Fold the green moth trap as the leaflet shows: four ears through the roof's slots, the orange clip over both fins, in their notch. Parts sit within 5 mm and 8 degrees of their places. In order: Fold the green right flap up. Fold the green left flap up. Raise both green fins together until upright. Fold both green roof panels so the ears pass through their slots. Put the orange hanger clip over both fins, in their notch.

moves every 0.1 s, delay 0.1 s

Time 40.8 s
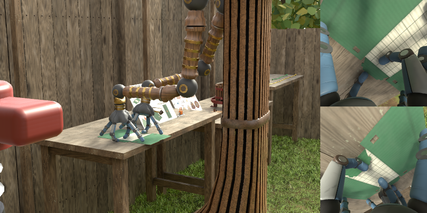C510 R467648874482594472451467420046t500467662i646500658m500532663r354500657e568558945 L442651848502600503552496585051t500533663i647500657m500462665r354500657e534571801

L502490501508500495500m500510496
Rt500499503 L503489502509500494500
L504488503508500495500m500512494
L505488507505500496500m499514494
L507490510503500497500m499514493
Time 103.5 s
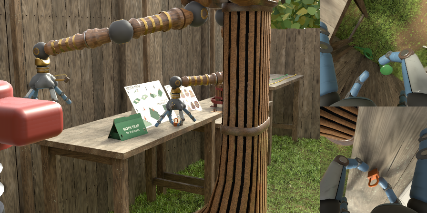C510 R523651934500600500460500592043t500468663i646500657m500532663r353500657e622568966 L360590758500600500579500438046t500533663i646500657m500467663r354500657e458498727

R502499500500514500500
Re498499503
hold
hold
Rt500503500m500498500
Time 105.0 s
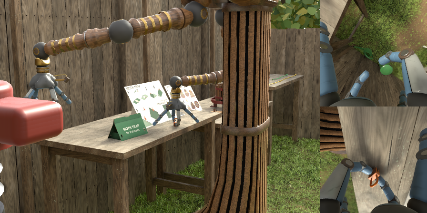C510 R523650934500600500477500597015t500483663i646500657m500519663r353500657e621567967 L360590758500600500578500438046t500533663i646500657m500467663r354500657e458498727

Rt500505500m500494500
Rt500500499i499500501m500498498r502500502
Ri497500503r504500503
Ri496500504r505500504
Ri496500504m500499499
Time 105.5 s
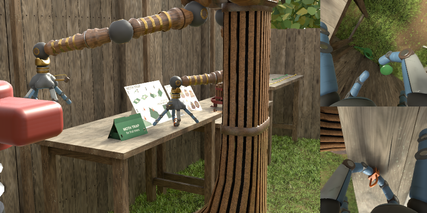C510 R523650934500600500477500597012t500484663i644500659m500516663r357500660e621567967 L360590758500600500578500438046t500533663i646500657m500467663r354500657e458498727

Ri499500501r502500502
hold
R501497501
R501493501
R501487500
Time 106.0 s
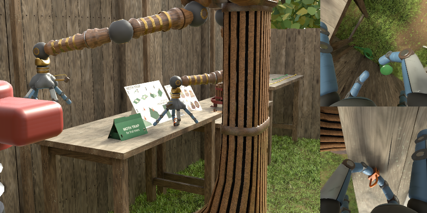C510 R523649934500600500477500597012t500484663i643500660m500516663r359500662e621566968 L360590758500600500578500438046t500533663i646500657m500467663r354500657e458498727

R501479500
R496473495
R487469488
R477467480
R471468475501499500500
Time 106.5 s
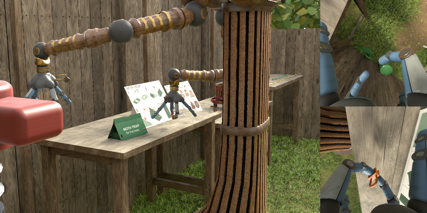C510 R517634929500600499477501597012t500484663i643500660m500516663r359500662e615569967 L360590758500600500578500438046t500533663i646500657m500467663r354500657e458498727

R468470473501496500500
R467471472500493500500
R469473473500491501500e455514479
R472477476500489501500e459510480
R474481477500488501500
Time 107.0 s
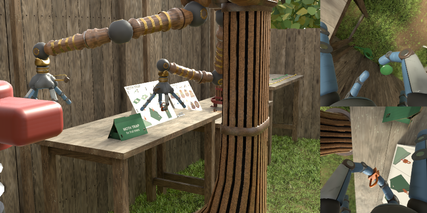C510 R500619914500600500464500593012t500484663i643500660m500516663r359500662e592576956 L360590758500600500578500438046t500533663i646500657m500467663r354500657e458498727

R473485477500488501500
R472488477500488501500
R472491476500488501500e457492498
R471495475500487501500e453483509
R469498474500487501500e447473519
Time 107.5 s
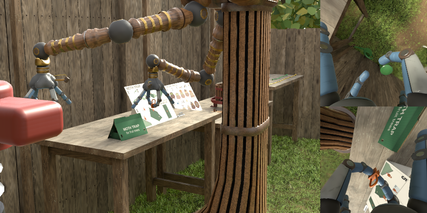C510 R484613900501600500443500582012t500484663i643500660m500516663r359500662e568573954 L360590758500600500578500438046t500533663i646500657m500467663r354500657e458498727

R465499472500485501500e445471512
R462498470499484502500e446475499
R461498467499485502500e449479489
R461499467499487501500e451480483
R462501469499492501500e457482479
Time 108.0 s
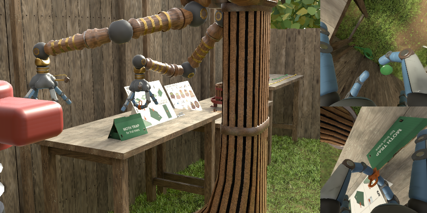C510 R464613883501600501423501564012t500484663i643500660m500516663r359500662e539559952 L360590758500600500578500438046t500533663i646500657m500467663r354500657e458498726

R465504473499497502500e465485478
R472506478e473489480
R479508484
R489506492
R497502499
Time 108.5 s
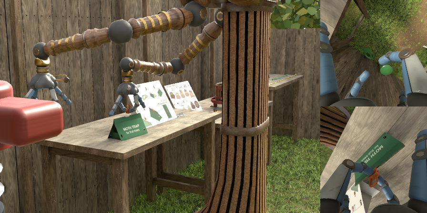C510 R450616871501600500421500561012t500484663i643500660m500516663r359500662e526554942 L360590758500600500578500438046t500533663i646500657m500467663r354500657e458498726

hold
hold
hold
hold
R500504503t500503498m500497498
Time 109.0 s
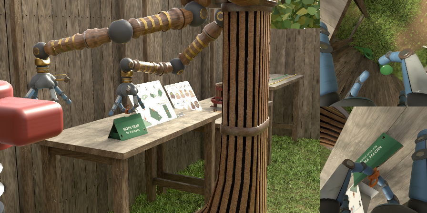C510 R450616871500600500421500562012t500484663i643500660m500516663r359500662e527555942 L360590758500600500578500438046t500533663i646500657m500467663r354500657e458498726

R499508505t500508495i498500502m500489493r503500502
R500510504t500513490i495500504m500481485r507500505
R501510502t500516487i492500506m500476480r508500506
R502511500i492500506r508500505
R502511500i492500506m500476480r508500505
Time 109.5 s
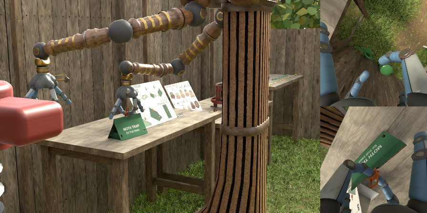C510 R449622872500600500421500562008t500487661i636500666m500515662r368500668e528556942 L360590758500600500578500438046t500533663i646500657m500467663r354500657e458498726

R502511500501500502500i492500505r508500505
R503511499503500503500i492500505r508500505
R503511499504500504500i494500504r509500505e499501498
R503508499504500504500i493500504m500476481e500500499
R502506500503500504500i493500504e501501499
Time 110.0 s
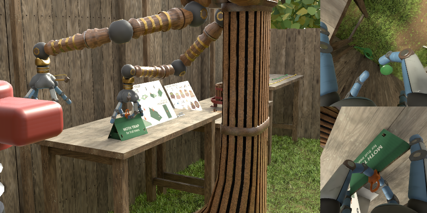C510 R449626872494600505422493562008t500488660i631500669m500515661r373499671e529557941 L360590758500600500578500438046t500533663i646500657m500467663r354500657e458498727

R502504500502500503500t500514489i493500504
Ri492500505r509501505
hold
R502502501499500498500
R502502501497499496500
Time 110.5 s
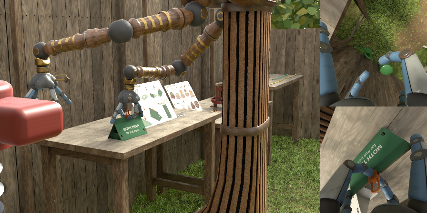C510 R449626872493600506422491562008t500488660i632499669m500515662r375499672e530558941 L360590758500600500578500438046t500533663i646500657m500467663r354500657e458498727

R501501501497499496500
R501499501497500497500
hold
hold
hold
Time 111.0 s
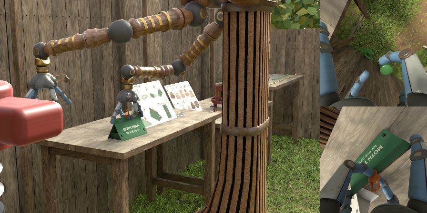C510 R449626872497600502421497562008t500488661i631499669m500515662r375498672e529557941 L360590758500600500578500438046t500533663i646500657m500467663r354500657e458498726

R502499501t500507495i496501503m500486491r504501502
Rt500499500i500500501m500499500r499500500
R502498501i499500500m500501500r499500500
Rt500499499m500501499r501500500
R501498501500500499500t500499499i494500504m500501499r501500500
R501498501t500497500i492500505m500501499r502500501
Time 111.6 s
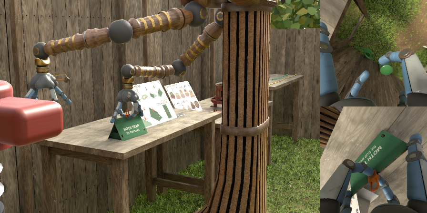C510 R449625872497600501421497562013t500485661i630498670m500519663r373498671e529557941 L360590758500600500578500438046t500533663i646500657m500467663r354500657e458498726

R502494501t500491501i507501495m500507499r494501497
R502488501t500485502i519502485m501514499r492502495
R501476500t500486501i518502486m501515499r485502489
R501464500500500499500t500491501i508501494m500508501r488501490e487486503
R501455500i505500496r491500493e485482505
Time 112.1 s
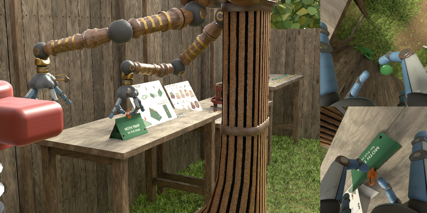C510 R450615872498600501421498562045t500468662i640500663m500533662r359500662e527554943 L360590758500600500578500438046t500533663i646500657m500467663r354500657e458498726

R501450500499500499500i505500496r495500496e484482504
R501455500i505500496e483480506
R502464500499500499500e481474510
R502480501e486480507
R501493501500500499500i502500498
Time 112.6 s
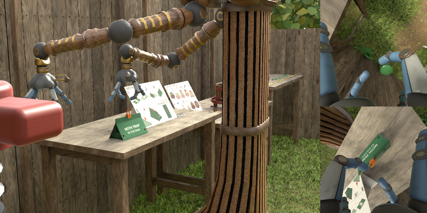C510 R449595872499600500421499562046t500467663i644500659m500533663r354500658e520544948 L360590758500600500578500438046t500533663i646500657m500467663r354500657e458498726

hold
hold
R502511502500498500500t500502500i502500498m500497500
R503522505500497500500t500507500m500491500
R503527506500497500500t500510500m500488500
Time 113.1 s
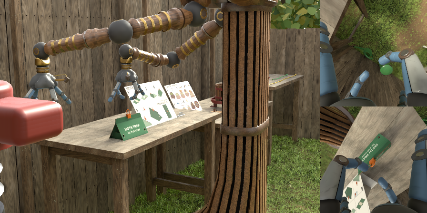C510 R450600873500600501420500560040t500470663i644500660m500530663r354500658e521546948 L360590758500600500578500438046t500533663i646500657m500467663r354500657e458498726

R502526505t500510500m500489500
R502525504500499500500t500505500m500494499e505506499
R502523502499498500500t500501500m500499499e504504499
R502520502t500503498i501500499m500495497r501500501
R502517502t500502500i503500497m500499500r500501500
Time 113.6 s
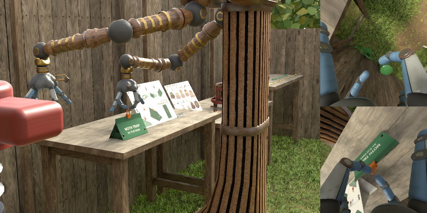C510 R450613874501600500418501557020t500479662i643500660m500520662r354500658e525550947 L360590758500600500578500438046t500533663i646500657m500467663r354500657e458498726

R502514502t500502499i502500498m500497498
R502510501500499501500t500505497i499500500m500493495r504500503
R502505500t500501500i503500497m500499500r500499500
R501501500t500502499i502500498m500497499r501500501
Rt500498503i505500496m500504504r495500496
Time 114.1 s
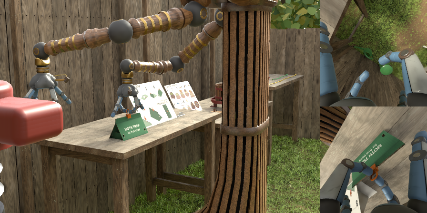C510 R450618875500600500417500556012t500483661i640500663m500515660r357500661e527552947 L360590758500600500578500438046t500533663i646500657m500467663r354500657e458498726

Rt500498502i505500496m500504503
hold
Ri504500496
R502499501
R502498501i503500497
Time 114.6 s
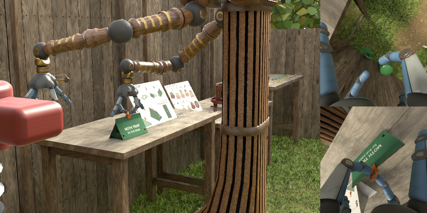C510 R450618875500600500417500556017t500481663i643500660m500519663r356500660e527552947 L360590758500600500578500438046t500533663i646500657m500467663r354500657e458498726

Ri505500496
hold
Ri502500498
hold
R501500501t500505500m500495500
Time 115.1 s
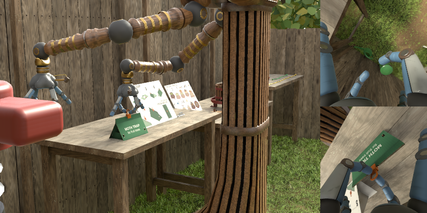C510 R450618875500600500417500556017t500481663i646500657m500519663r356500660e527552947 L360590758500600500578500438046t500533663i646500657m500467663r354500657e458498726

R501500501500501500500
R502500501t500505500m500495500
R502500500t500505500m500495500
Rt500505500m500495500
R501500501t500505500m500495500
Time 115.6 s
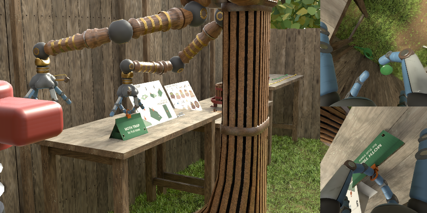C510 R450619875500600500418500557002t500490663i646500657m500511663r356500660e527552947 L360590758500600500578500438046t500533663i646500657m500467663r354500657e458498726

R501500501t500505500m500494500
Rt500504497i498500502m500493495r499500499
Rt500510491i493500506m500484486r502500502
Rt500516486i493500506m500475477r506500505
Ri492500506m500478480r508500507
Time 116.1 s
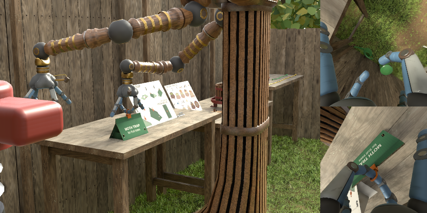C510 R450619875500600500418500557000t500495661i641500662m500506661r359500662e527552947 L360590758500600500578500438046t500533663i646500657m500467663r354500657e458498726

R502502500t500513489i492500506m500479481r508500506
R503505500t500512491i492500506m500481484r507500505
R503508500t500508494i492500505m500486489r508500505
R503511500i492500505r507500504
R503510500t500510492i492500505m500483486r506500503
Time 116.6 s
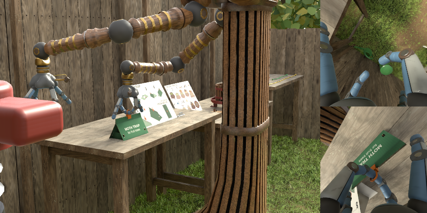C510 R450621875500600500418500557000t500494661i629500671m500507662r372500672e527553946 L360590758500600500578500438046t500533663i646500657m500467663r354500657e458498727

R503508500t500512491i492500505m500480484r506500503
R503509499t500513490i493500504m500478482r506500503
R503509499t500514488i496500502m500476479r506500503
R503509499t500515488m500475478r505500502
R504509499r505500502
Ri496500502r506500503
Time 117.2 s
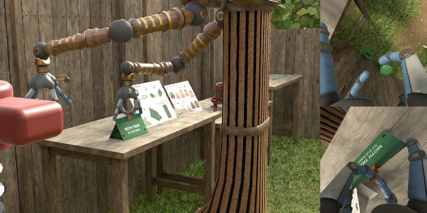C510 R451621874499600500418500557000t500495660i623500674m500507661r379500674e528553946 L360590758500600500578500438046t500533663i646500657m500467663r354500657e458498727

Rm500475479
R504510499
hold
Ri495500502
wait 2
R505509499502500501500i493500503
R506508498505500505500
R508508497507500509500
R509508496508500511500
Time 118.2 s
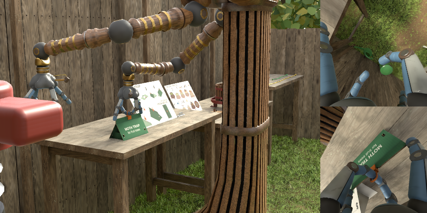C510 R451621874494600504418493557000t500495660i623500673m500507661r379500675e529554946 L360590758500600500578500438046t500533663i646500657m500467663r354500657e458498727

R509508496509499511500
R508509496508499510500
R506509497506500508500
R505508498504500505500
hold
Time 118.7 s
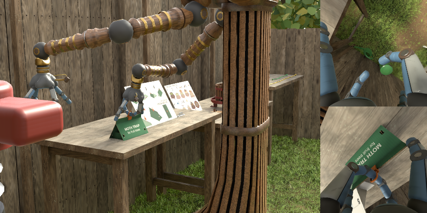C510 R453622873475595517422470555000t500496660i623501673m500507660r379501675e531556946 L360590758500600500578500438046t500533663i646500657m500467663r354500657e458498727

hold
hold
R501507502497500495500
R499506504493500490500r505499502
R498506504492500489500
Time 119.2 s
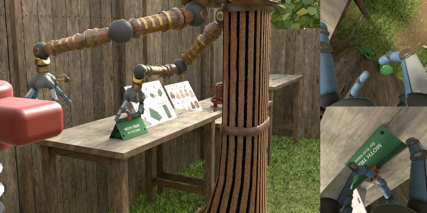C510 R453622873479597515420474555000t500495660i622500673m500507661r379501675e531556946 L360590758500600500578500438046t500533663i646500657m500467663r354500657e458498727

R498505504492501489500
R499505503494501492500r506499503
R500504502497500495500
hold
hold
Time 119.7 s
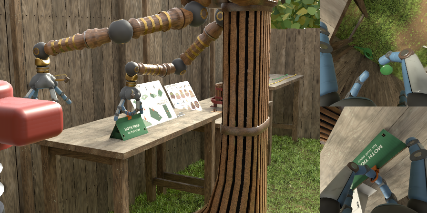C510 R452621874493600505418491556000t500495660i622500673m500507661r379500675e530555945 L360590758500600500578500438046t500533663i646500657m500467663r354500657e458498727

hold
R502503501t500511490i496500502m500479482r502500501
R501502501t500496497i505500497m500497492r492500496e496497500
R501501501t500480501i516500490m500518501r488500493
R502500501t500477503i514500492m500526504r477500484
R502498500t500479505i514500490m500523505r484500489
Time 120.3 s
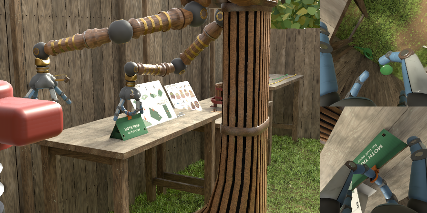C510 R451622874493600505418491556012t500483660i632500668m500515659r370500670e529555946 L360590758500600500578500438046t500533663i646500657m500467663r354500657e458498727

R502498500t500489502i511500491r488500490
R502498500
hold
hold
R501498501
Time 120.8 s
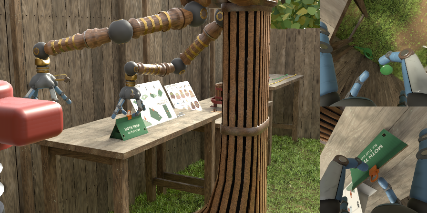C510 R452621874493600505418491556046t500467663i646500657m500533663r354500657e529555946 L360590758500600500578500438046t500533663i646500657m500467663r354500657e458498726

R501494500499500500500
R501488500499500499500
R502477501499500498500
R501466501498501498500e488487502
R501457500498501497500e485483503
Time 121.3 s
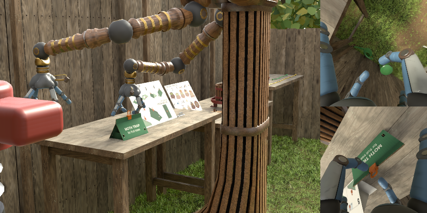C510 R452614874495600504418494557046t500467663i646500657m500533663r354500657e527552947 L360590758500600500578500438046t500533663i646500657m500467663r354500657e458498726

R501452501498500496500e482480503
R501455501498500497500e479472508
R500463501498500497500e478465513
R501479501e485476508
Re493491501
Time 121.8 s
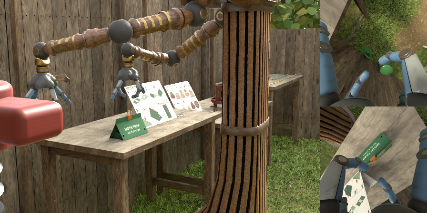C510 R451592874500600500418500557046t500467663i646500657m500533663r354500657e518539952 L360590758500600500578500438046t500533663i646500657m500467663r354500657e458498726

R502500500
hold
hold
hold
hold
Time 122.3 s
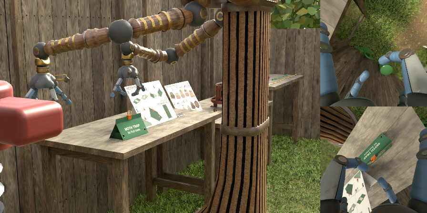C510 R452591874501600500418501557046t500467663i646500657m500533663r354500657e518539952 L360590758500600500578500438046t500533663i646500657m500467663r354500657e459498726

hold
hold
hold
hold
hold
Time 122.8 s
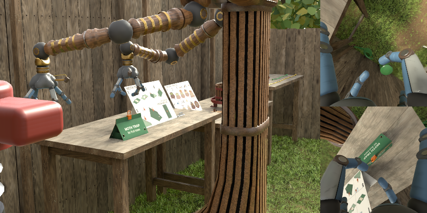C510 R452591874501600500418501557046t500467663i646500657m500533663r354500657e518539952 L360590758500600500578500438046t500533663i646500657m500467663r354500657e458498726

done
